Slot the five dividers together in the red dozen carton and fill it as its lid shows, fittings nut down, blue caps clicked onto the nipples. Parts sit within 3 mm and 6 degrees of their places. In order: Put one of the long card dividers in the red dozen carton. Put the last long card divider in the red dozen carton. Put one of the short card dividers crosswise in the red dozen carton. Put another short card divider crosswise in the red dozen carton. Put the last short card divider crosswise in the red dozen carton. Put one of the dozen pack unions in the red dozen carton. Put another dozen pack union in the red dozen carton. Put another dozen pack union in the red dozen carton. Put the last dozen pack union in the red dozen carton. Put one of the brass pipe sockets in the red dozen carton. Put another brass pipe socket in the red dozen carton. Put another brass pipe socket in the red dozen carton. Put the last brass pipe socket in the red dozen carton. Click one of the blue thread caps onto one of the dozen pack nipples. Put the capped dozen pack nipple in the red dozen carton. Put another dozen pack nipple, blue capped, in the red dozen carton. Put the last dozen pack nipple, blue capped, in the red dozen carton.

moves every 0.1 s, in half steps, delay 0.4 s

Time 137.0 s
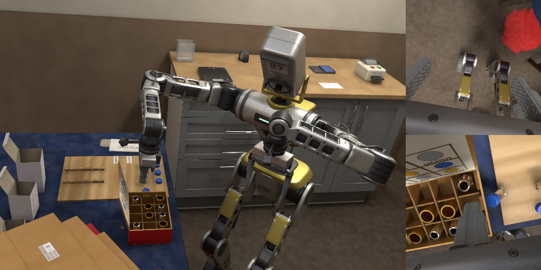C531 R471723531488599498484500599000e471662603 L568690495500600500420500560110e636652478

R500506506505532509500
R501506508505536509500
R501506508505536509500
R499504509505536509500
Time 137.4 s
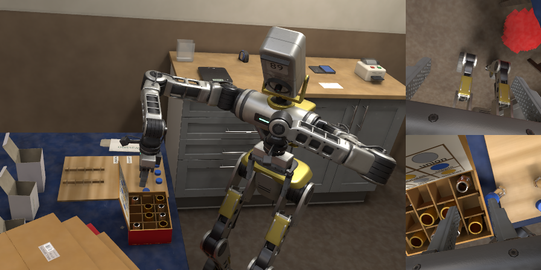C531 R471723532485599502495497600040e471661602 L568690495500600500420500560110e636652478

R501504508505536509500
R501504508505536509500
R501506508505536509500
R501506508505536509500
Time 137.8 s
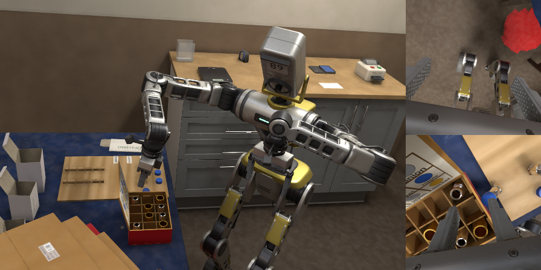C531 R471724533481598509519494598040e472661599 L568690495500600500420500560110e636652478

R501506508505536509500
R503504508507536508500
R503504509507536508500
R503504508505534509500e507498483
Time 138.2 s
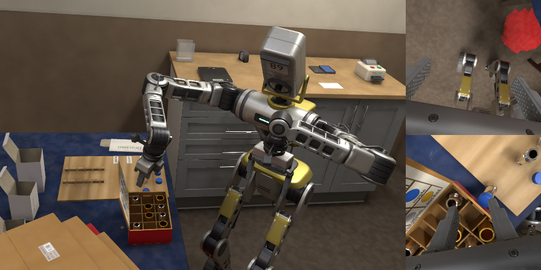C531 R471725535478596519545493589040e473661596 L568690495500600500420500560110e636652478

R503506508505534509500e508496480
R503504508505536509500
R503504509505536509500
R503506509505536509500
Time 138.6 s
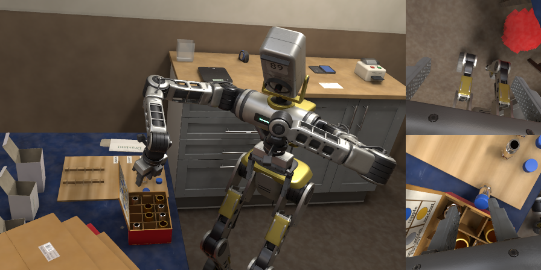C531 R471726537479593530570493571040e474661591 L568690495500600500420500560110e636652478

R503506508505536509500
R505504507505536509500
R505504507505534509500
R505504507505530509500
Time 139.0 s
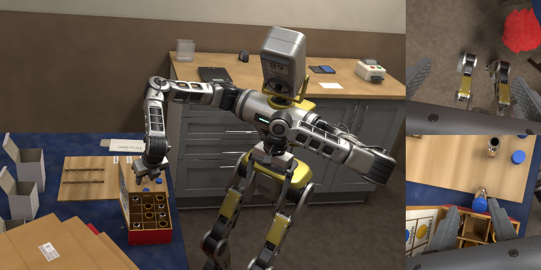C531 R472727539482591538586495552040e475661588 L568690495500600500420500560110e636652478

R502504506505526507500
R501502504503518503500
hold
hold
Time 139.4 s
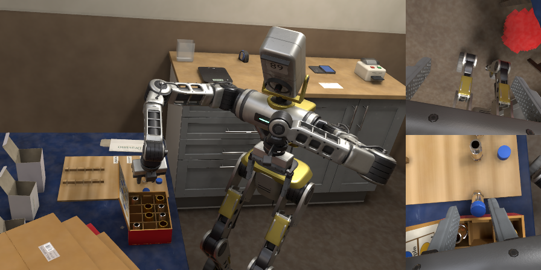C531 R473728540488588547597500525040e477663585 L568690495500600500420500560110e636652478

R502524499
R502546499
R502550499
R502538499
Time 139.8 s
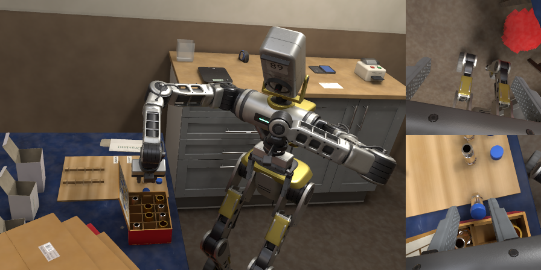C531 R473728541491587549599501517040e477664584 L568690495500600500420500560110e636652478

R501522502
R498508501
hold
hold
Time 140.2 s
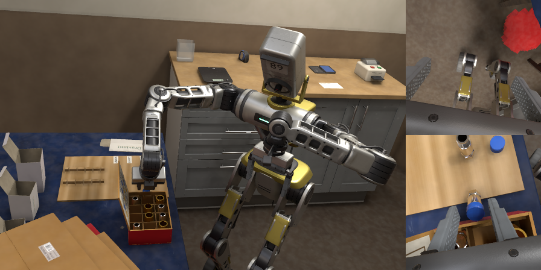C531 R474737541490587549599501517040e477667583 L568690495500600500420500560110e636652478

R500500500500500500460
hold
hold
hold
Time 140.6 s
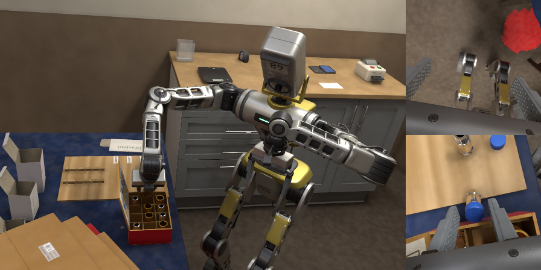C531 R474739541490587549599501517040e477669582 L568690495500600500420500560110e636652478

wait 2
R501492502
R499480504
R499460503
R500442500
R503430497494500500500
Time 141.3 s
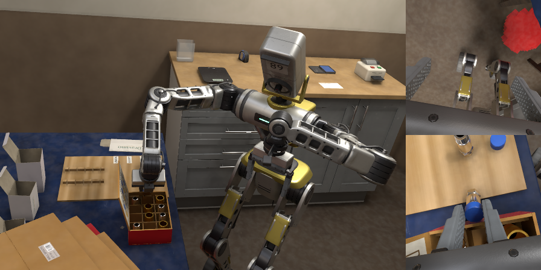C531 R474739541490587549599501517025e477669583 L568690495500600500420500560110e636652478

R506430492487502498500e499450522
R505456483479502495500
R506488475473502495500
R505504477468504494500
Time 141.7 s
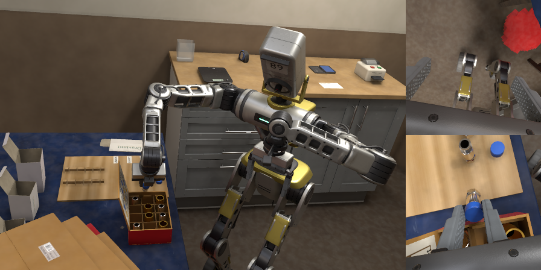C531 R473731541490587549599502517025e476665584 L568690495500600500420500560110e636652478

R504506482466504495500
R504504482466502493500
R504502482466502493500
R503502480466504493500
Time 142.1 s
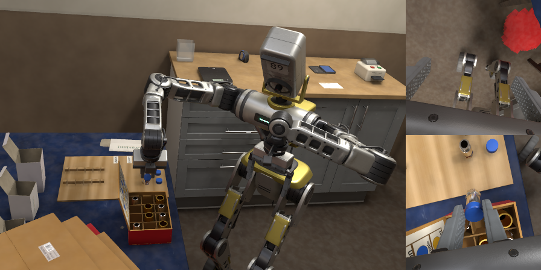C531 R475722537493594532599502515025e475658592 L568690495500600500420500560110e636652478

R504502482468504494500
R503502484473502497500
R502502487480502497500
R502500493489500498500
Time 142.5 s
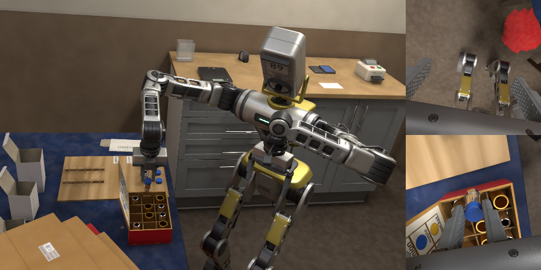C531 R475722534498599510599501513025e472660600 L568690495500600500420500560110e636652478

R501500497496500499500
hold
hold
R500524500499500498500
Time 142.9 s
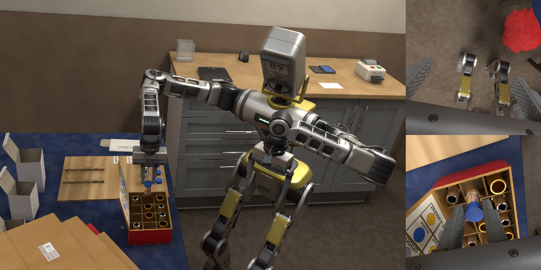C531 R476723530501599490599500510025e470662607 L568690495500600500420500560110e636652478

R500548500497500499500
R498564501
R500566500
R502554499
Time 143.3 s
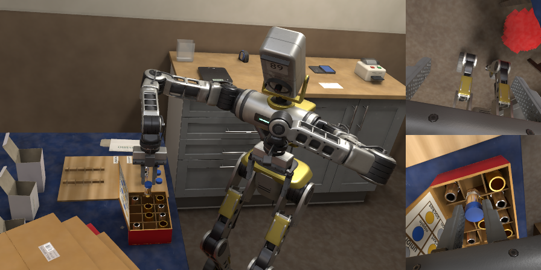C531 R476723530501599488599500511025e470663608 L568690495500600500420500560110e636652478

R500536500
R500516500e500500500
Re500496500
hold
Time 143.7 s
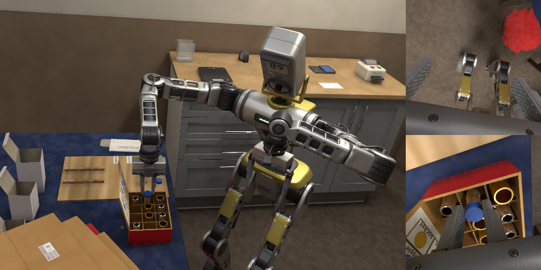C531 R476735530502599487599500510025e470668608 L568690495500600500420500560110e636652478

hold
R500502500500500500510
R500502500500500500504
hold
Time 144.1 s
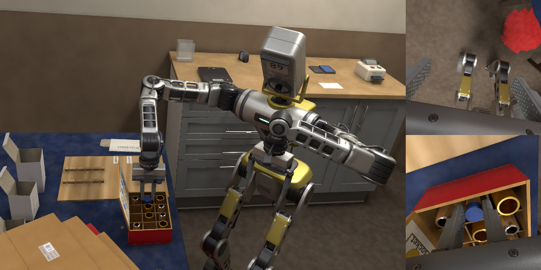C531 R476740530502599487599500511025e470669607 L568690495500600500420500560110e636652478

hold
hold
hold
R500494500
R499474504
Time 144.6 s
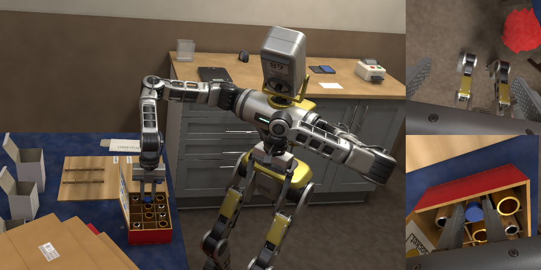C531 R476740530502599487599500511029e470669607 L568690495500600500420500560110e636652478

R500454506500498500500
R503460514501486502500
R505478520503474503509
R504492524504468505500
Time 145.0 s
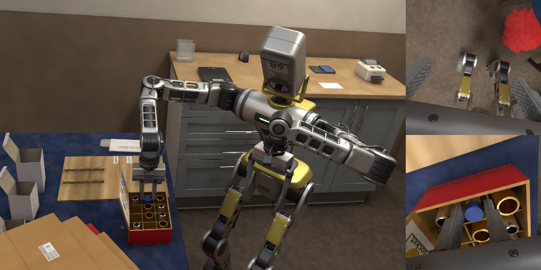C531 R476739530502599487599500511029e470669607 L568690495500600500420500560110e636652478

R506498528504464505500
R506500530504464505500
R507500532504464505500
R507502532504462505500
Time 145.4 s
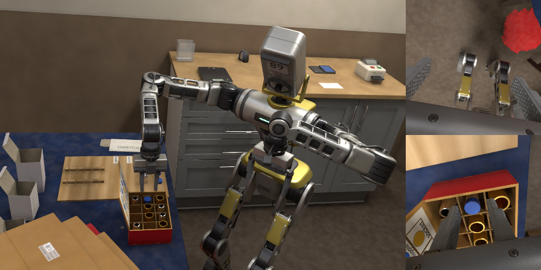C531 R477732533501599488597501523038e469666610 L568690495500600500420500560110e636652478

R505502532504462505500e501494521
R505502532504462505500
R505502532506464504500
R505502532506464506500
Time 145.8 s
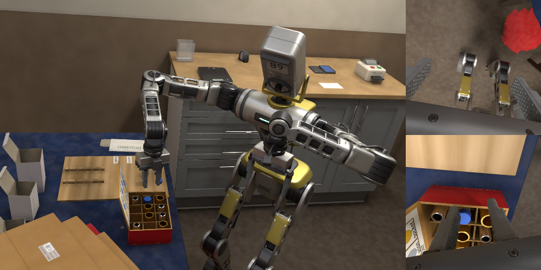C531 R479732541500600491585504552038e469666616 L568690495500600500420500560110e636652478

R505502532505462507500
R507502532504462505500
R505502532504464505500
R505502532504464505500
